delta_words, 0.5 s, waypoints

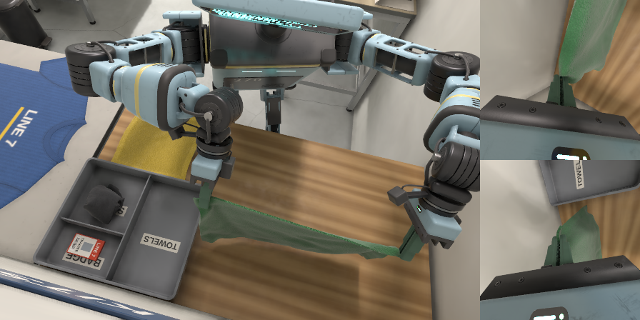R -46 599 212, -14 84 -53, 21 55 81, 3. L 368 601 108, -14 83 -54, 21 55 81, 3. Base. Camera 1698, 4 89 46, 100 -5 0

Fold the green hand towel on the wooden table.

R right 9 down 30 away 36 tipaway 1 close 2 L right 9 down 31 away 35 tipaway 1 close 3 B500500500
